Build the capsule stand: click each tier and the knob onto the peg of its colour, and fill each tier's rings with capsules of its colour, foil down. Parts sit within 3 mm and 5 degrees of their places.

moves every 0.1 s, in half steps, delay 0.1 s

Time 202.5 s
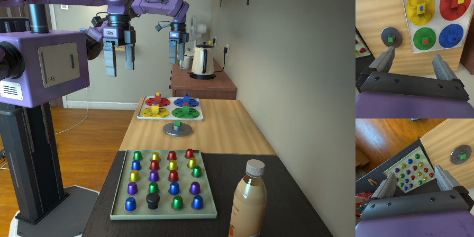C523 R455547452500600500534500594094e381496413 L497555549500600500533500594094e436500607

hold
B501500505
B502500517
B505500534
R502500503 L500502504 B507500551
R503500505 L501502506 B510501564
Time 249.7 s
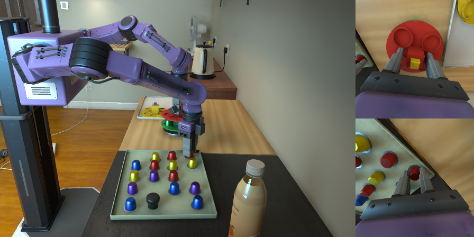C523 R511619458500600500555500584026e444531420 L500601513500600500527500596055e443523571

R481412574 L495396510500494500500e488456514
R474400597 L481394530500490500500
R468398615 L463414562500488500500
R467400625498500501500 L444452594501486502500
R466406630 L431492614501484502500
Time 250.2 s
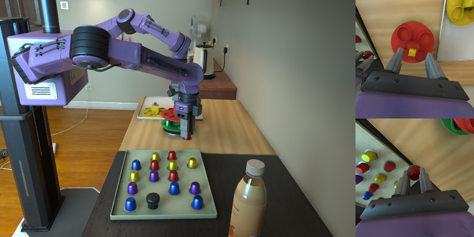C523 R508605470500600500555499584026e444524423 L498585516501600500523500597055e440514575

R465410635 L427522623501482502500e461450621
R464418638 L424544622499480503500e459466618
R464426643 L426558621499480503500e460478613
R462434646 L427566619499480503500e460486604
R461454649 L429572615501482502500e461494594
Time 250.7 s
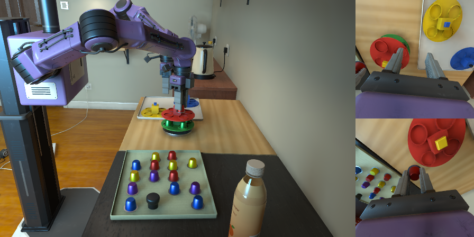C523 R502588495500600499555500584026e446515435 L486587538500600500512500599055e433504597

R462484646 L432576608500482500500e463502585
R466516626 L440574594500484500500
R476544589 L453568573500486500500
R487550552 L467552550
L480532526
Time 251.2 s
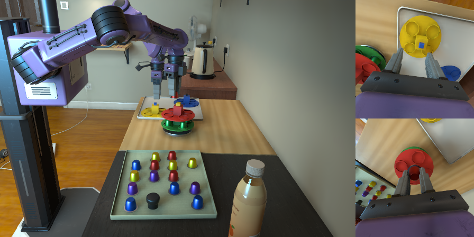C523 R495585521500600499555501584026e450514452 L474601558500600500501500600055e426504612

R498520508 L490516511501498502500
hold
hold
L501500502
hold
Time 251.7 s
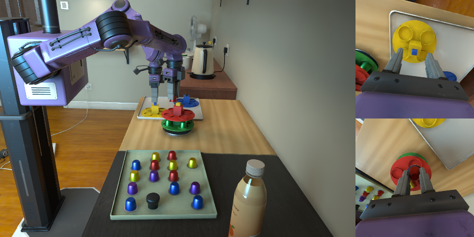C523 R495590524500600500555500584026e451516454 L471605561500600500499500600055e425504614

R500512500500502500500
R500534500
R500550500
R500556500
R500550500
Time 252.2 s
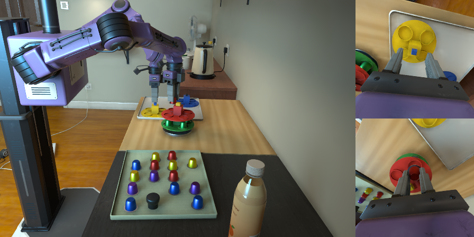C523 R495593524500600500556500583026e452518455 L471605561500600500499500600055e425504614

R500540500
R499528498
hold
hold
hold
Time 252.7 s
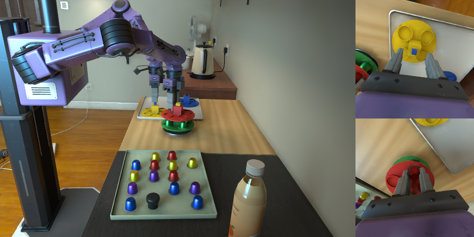C523 R495601524500600500556500583026e453522455 L472605561500600500499500600055e425504614

R500502500
hold
hold
R500502500500500500516
hold
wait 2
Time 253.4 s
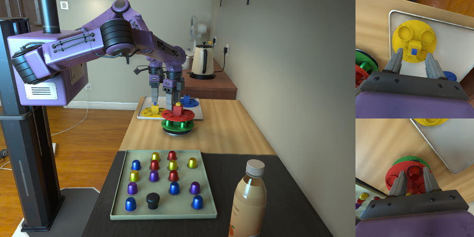C523 R495601524500600500556500583042e453522455 L472605561500600500499500600055e425504614

R500484500
R500458500
R501424495500496500500
R500394484500492500500
R499396456500484500500
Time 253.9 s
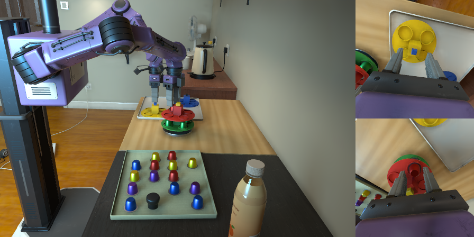C523 R495595523500600500555500583042e452520455 L472605561500600500499500600055e425504614

R501422416500476500500
R501464381500470500500
R502502356500466500500
R501530350500464500500
R500546348498462501500
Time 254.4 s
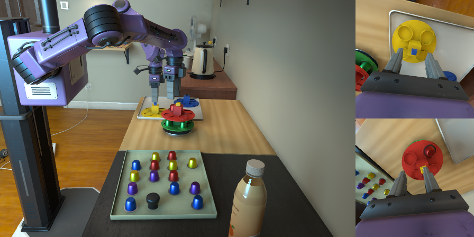C523 R495584506501600500541500591042e447513441 L472605561500600500499500600055e425504614

R500556353498462501500
R501562355498460501500
R501568357498462501500
R501574357498462501500
R501576362500464500500
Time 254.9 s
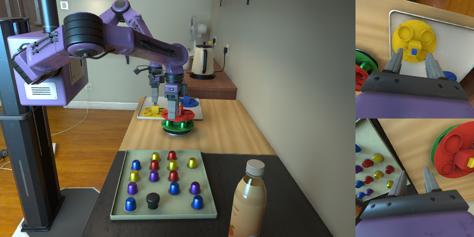C523 R496595479500600500517500599042e440517422 L472605561500600500499500600055e425504614

R500578367500464500500
R500576383500468500500
R499568405498472501500
R500554434498480501500
hold
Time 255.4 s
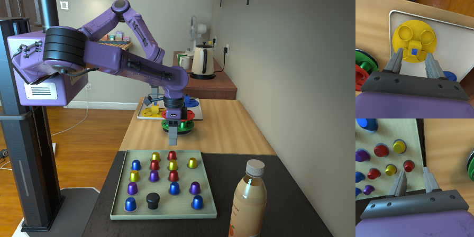C523 R496609456500600500495500600042e433525409 L472605561500600500499500600055e425504614

R500516484
hold
hold
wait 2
R500516500
R500532500
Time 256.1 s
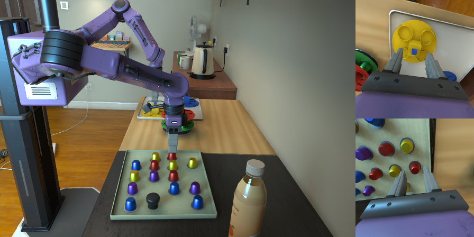C523 R496612453500600500492500600042e432526407 L472605561500600500499500600055e425504614

R500544500
R500544500
R500532500
hold
hold
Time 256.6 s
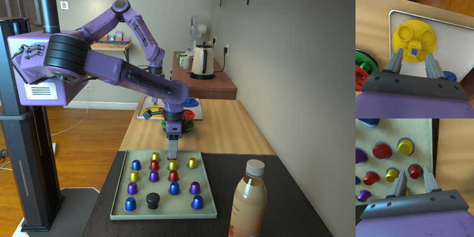C523 R496618453499600500492500600042e434529408 L472605561500600500499500600055e425504614

hold
hold
R500500500500500500482
hold
hold
hold
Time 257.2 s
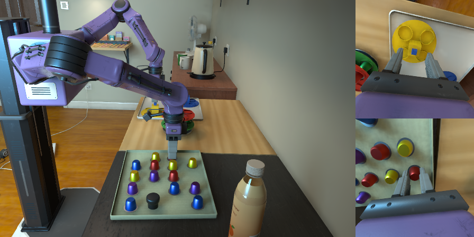C523 R496619453500600500492500600026e434529408 L472605561500600500499500600055e425504614

R499496503
R502476515
R508454533
R515428563
R520414591
R523408612
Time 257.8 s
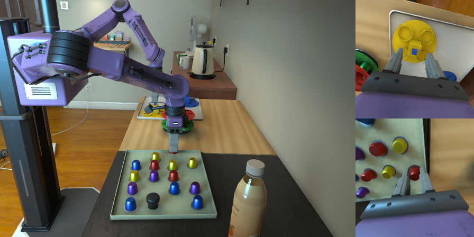C523 R497613458500600500492500600026e435527410 L472605561500600500499500600055e425504614

R527410623
R528414632
R529418634
R529422639
R529428641
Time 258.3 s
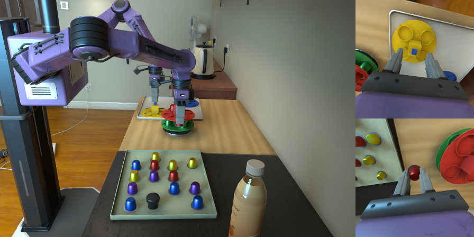C523 R502596481500600499492501600026e443520424 L472605561500600500499500600055e425504614

R531434645
R530442647502500499500
R530458647
R528478640
R523510608
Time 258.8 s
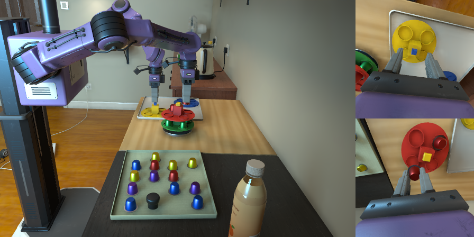C523 R508585508500600500492500600026e450516446 L472605561500600500499500600055e425504614

R513536569
R508538533
hold
hold
hold
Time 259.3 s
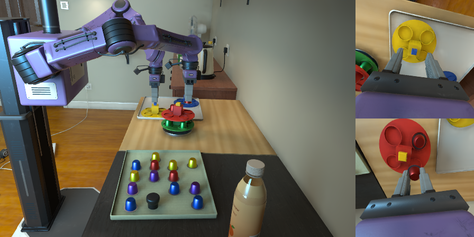C523 R510590519500600500492500600026e453521459 L472605561500600500499500600055e425504614

hold
R500502500
hold
hold
hold
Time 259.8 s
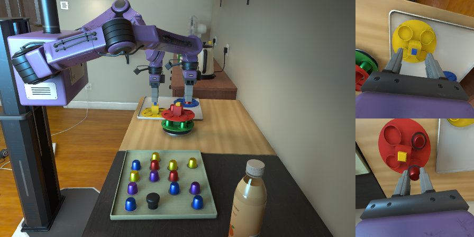C523 R510590519500600500492500600026e453521459 L472605561500600500499500600055e425504614

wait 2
R499524498
R499544498
R499558498
R500556500
R500546500
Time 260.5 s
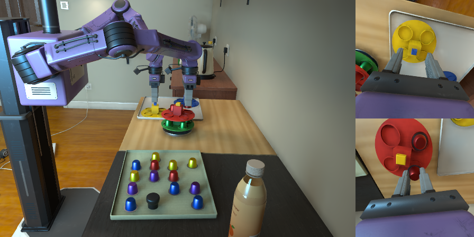C523 R510596519500600500492500600026e454524459 L472605561500600500499500600055e425504614

R500534500
R500522500
hold
hold
hold
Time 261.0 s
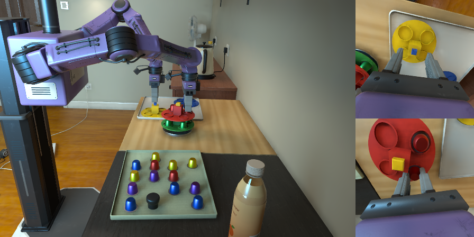C523 R510601519500600500492500600026e455527459 L471605561500600500499500600055e425504614

R500502500500500500516
hold
hold
hold
R498494501
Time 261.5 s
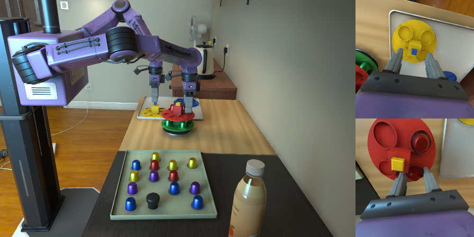C523 R510601519500600500492500600042e455527459 L472605561500600500499500600055e425504614

R500474500
R498446497
R492420475500506500500
R480408447500512500500
R470424411500522500500e468436412
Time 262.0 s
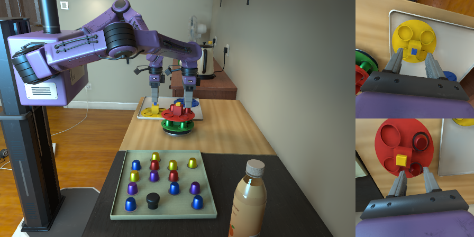C523 R510594518500600500493500600042e454524458 L472605561500600500499500600055e425504614

R458450383500530500500
R452482366500536500500
R447506357498542501500
R449524356499544503500
R449534356499546503500
